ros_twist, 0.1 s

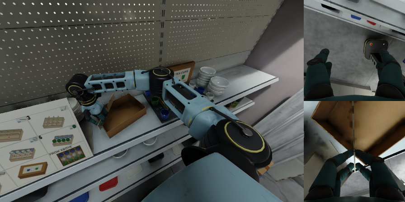R 529 -64 104, 0 0 -100, -70 -71 0, 0, tips 19 -8 132, 19 8 132, -19 9 131, -19 -7 132. L 342 441 124, 0 0 -100, 0 -100 0, 112, tips 19 66 131, 19 -66 131, -19 -66 131, -19 66 131. Base. Head -42 43. Camera 115 -53 541, 54 -49 -69, -67 -74 0

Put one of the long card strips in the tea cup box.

right_twist: {linear: {x: 0.000, y: -0.002, z: 0.059}, angular: {x: 0.00, y: 0.00, z: 0.00}}
right_gripper: {position: 0.000}
right_thumb: {thumb_x: 0.000, thumb_y: 0.034, thumb_z: -0.020}
right_index: {index_x: 0.000, index_y: -0.048, index_z: -0.031}
right_middle: {middle_x: 0.000, middle_y: -0.047, middle_z: -0.025}
right_ring: {ring_x: 0.000, ring_y: 0.047, ring_z: -0.030}
left_twist: {linear: {x: 0.000, y: 0.000, z: 0.000}, angular: {x: 0.00, y: 0.00, z: 0.00}}
left_gripper: {position: 0.112}
left_thumb: {thumb_x: 0.000, thumb_y: 0.000, thumb_z: 0.000}
left_index: {index_x: 0.000, index_y: 0.000, index_z: 0.000}
left_middle: {middle_x: 0.000, middle_y: 0.000, middle_z: 0.000}
left_ring: {ring_x: 0.000, ring_y: 0.000, ring_z: 0.000}
cmd_vel: {linear: {x: 0.000, y: 0.000}, angular: {z: 0.00}}
head: {pan: 0.00, tilt: 0.00}
